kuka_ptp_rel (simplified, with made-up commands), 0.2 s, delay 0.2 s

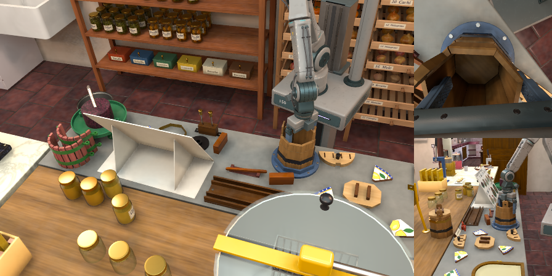R joints 11 22 38 130 -23 35 154, 402 140 113, 0 0 -100, -94 34 0, 104. Torso joints 571. Base. Camera 1406 584 1127, -54 -50 -68, -62 78 -8

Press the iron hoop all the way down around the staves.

PTP_REL {A1 -1.63, A2 1.67, A3 -1.92, A4 0.07, A5 -1.81, A6 -1.68, A7 1.44}
GRIP(104.7)
